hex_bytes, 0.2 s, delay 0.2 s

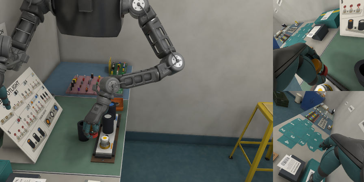R -409 463 634, 0 100 0, -3 0 -100, 96, tips 15 -12 123, 21 106 124, 4 106 125, -13 107 122. L -158 689 854, 0 100 0, 51 0 86, 34, tips 16 -21 124, 24 -70 125, 7 -69 125, -10 -43 55. Base. Camera 1626, 2 48 87, 100 -5 0

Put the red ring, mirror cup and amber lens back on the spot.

8008008008008008000008008008008008008008008008008008008007A18827FE7EE80986ACE0800800800800800800800800800800800800800800800
